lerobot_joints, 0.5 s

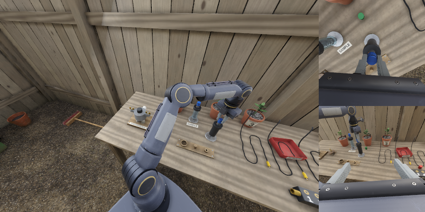R joints 45 -30 -9 125 54 79 71, 299 -285 352, 75 56 -36, 60 -80 1, 110. L joints -5 51 27 56 -39 87 -166, 591 96 192, 0 0 -100, -28 -96 0, 24. Torso joints 496. Base. Head 46 43. Camera 30 59 696, 51 53 -68, 72 -70 0
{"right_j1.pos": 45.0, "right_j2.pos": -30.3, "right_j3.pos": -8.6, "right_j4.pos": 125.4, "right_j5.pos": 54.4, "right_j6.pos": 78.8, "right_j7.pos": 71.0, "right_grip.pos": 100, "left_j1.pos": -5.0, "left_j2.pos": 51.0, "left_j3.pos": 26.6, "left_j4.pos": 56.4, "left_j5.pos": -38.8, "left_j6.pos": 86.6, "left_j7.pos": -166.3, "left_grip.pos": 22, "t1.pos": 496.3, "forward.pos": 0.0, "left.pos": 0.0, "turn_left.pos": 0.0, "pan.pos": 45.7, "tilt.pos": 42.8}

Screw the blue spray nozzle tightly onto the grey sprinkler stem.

{"right_j1.pos": 45.0, "right_j2.pos": -30.4, "right_j3.pos": -8.7, "right_j4.pos": 125.4, "right_j5.pos": 54.4, "right_j6.pos": 78.8, "right_j7.pos": 71.0, "right_grip.pos": 100, "left_j1.pos": -5.9, "left_j2.pos": 50.7, "left_j3.pos": 24.6, "left_j4.pos": 56.3, "left_j5.pos": -37.3, "left_j6.pos": 86.3, "left_j7.pos": -155.7, "left_grip.pos": 35, "t1.pos": 496.3, "forward.pos": 0.2, "left.pos": 0.1, "turn_left.pos": 0.0, "pan.pos": 45.7, "tilt.pos": 42.8}
